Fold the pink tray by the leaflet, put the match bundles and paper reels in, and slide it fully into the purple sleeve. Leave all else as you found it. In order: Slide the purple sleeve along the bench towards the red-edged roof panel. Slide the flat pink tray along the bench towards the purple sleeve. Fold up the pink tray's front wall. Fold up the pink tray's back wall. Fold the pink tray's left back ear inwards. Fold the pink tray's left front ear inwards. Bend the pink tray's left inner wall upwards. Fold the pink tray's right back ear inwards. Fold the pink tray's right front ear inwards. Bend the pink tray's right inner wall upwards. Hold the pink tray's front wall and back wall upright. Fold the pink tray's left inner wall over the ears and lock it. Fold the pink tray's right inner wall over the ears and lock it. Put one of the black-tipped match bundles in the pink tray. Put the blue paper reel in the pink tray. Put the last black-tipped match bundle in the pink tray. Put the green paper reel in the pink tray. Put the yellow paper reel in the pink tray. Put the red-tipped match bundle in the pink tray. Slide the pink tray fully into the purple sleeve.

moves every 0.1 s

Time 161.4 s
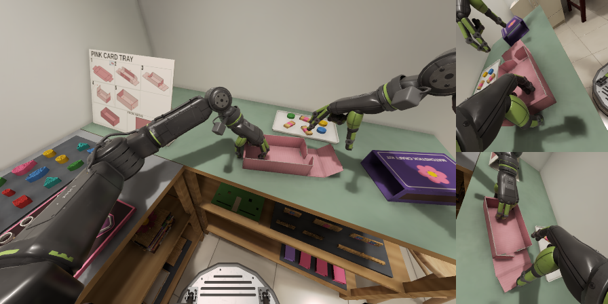C545 R573570334499600500438500578096t515491624i523602625m506603625r490540567l478539559e628553260 L519597340501600498401501514058t515489624i524417625m507415625r490460566l479461560e433568310 E500545

R508499501501484501500t500508502i500494501m500496500r500500497l501500498e501500499
R507499501501484501500t500502500i500499500m500499500r500500499l501500500e501499500 Lm500491502
R507500501501484501500t500505501i500498500m500497500r500500499l501500499 Lm500493502
R507500501500484501500t500501499i500497499m500495500r500500501l500500501 Lm500498502
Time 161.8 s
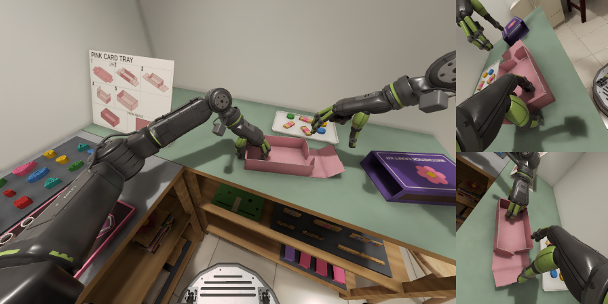C545 R576570334498600501422498563090t515495625i523599626m506601625r490540565l479539559e628554260 L519598340501600498401502514061t515489624i524417625m507408626r490460566l479461560e433569310 E500545

R506500501501484501500l500500501 Lm500501502
R505501501501484501500i500496500m500495500 Lm500502502
R506501501501484501500t499502499i500495500m500495500 Lm500504502
R505501501501484501500t499505500m500495500 Lm500505502
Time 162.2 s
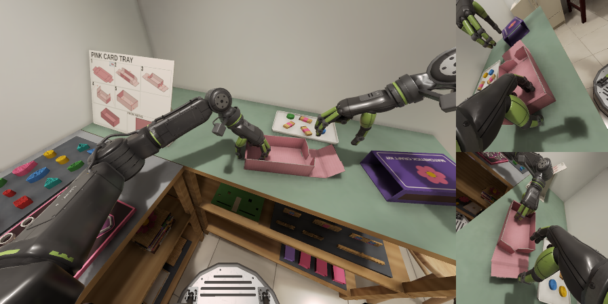C545 R579571335495600501408495539079t515498624i523592625m506593625r490540566l479539559e627555263 L519598339502600498401502514061t515489624i524417625m507410626r490460566l479461560e433569310 E500545

R504502501501484501500t500506500i500495500m500495500 Lm500507501
R504502501501484501500t500506500i501496500m500495500 Lm500508501
R504503501500485501500t500505500 Lm500509500
R506507501500490500500t500504500i500498500 Lm500511500
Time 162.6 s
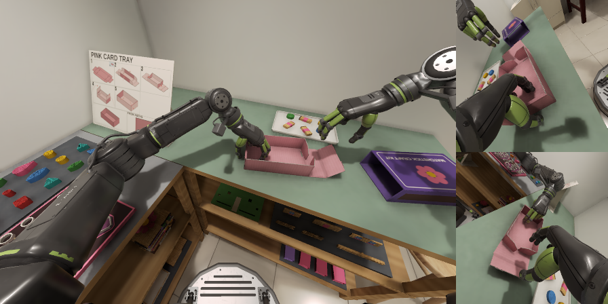C545 R581573335492600501402492517067t515505624i524588625m506588625r490540566l479539559e624556268 L519598339502600498401502514060t515489624i524417625m506411626r490460566l479461560e433569310 E500545

R507514501500495500500t500508500i499495500m500496500r500500498l500500498 Lm500512500
R505525500500498500500t500501500i500499500m500499500r501500500l501500500 Lm499513500
R502534500l500500501e505506489 Lm499514499
R499538500r500500501e504508491 Lm500512499
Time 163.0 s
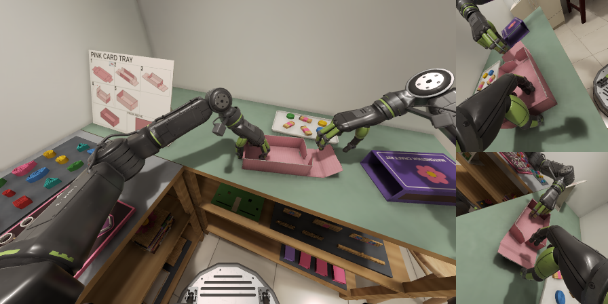C545 R583585336492600500401492514063t515508624i524586625m506586625r491540566l479539559e625558266 L519598339502600498401502515056t515489624i524417625m506418625r490460566l479461560e433569310 E500545

R496535500i500501500e503508492 Lm500510499
R489525501e500507499 Lm500507500
R482513502
R480504502500500499500 Lt500498500m500501501
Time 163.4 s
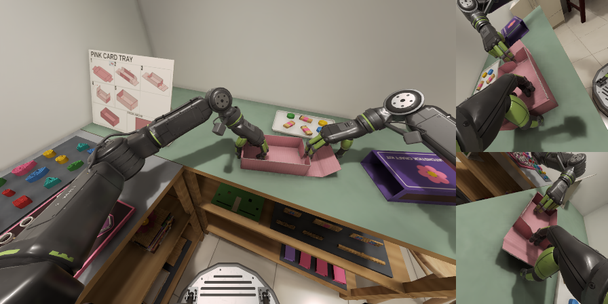C545 R578595336492600500401493514064t515507624i524586625m506586625r490540566l478539560e625562265 L519598339501600498401501514054t515490624i524417625m506425624r490460566l479461560e433569310 E500545

R482498502500500498500 Li500501501m500499502
R483495502 Lm500498502
R483492502501500501500 Lt500498500m500496502
R481486502502500507500 Lm500495502
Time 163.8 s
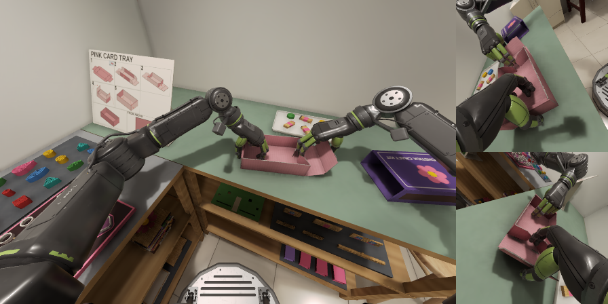C545 R571592337492600501401492514065t515507624i524586625m506586625r490540566l478539560e624562268 L519597339501600498401501514054t515489624i524417626m506424625r490460566l479461560e433568310 E500545

R480482502502500514500 Li500502500m500494502
R482481502502500515500 Lt500498501m500493502
R484483502502500512500 Lm501492502
R484487502501500507500t500503500 Lm501490502
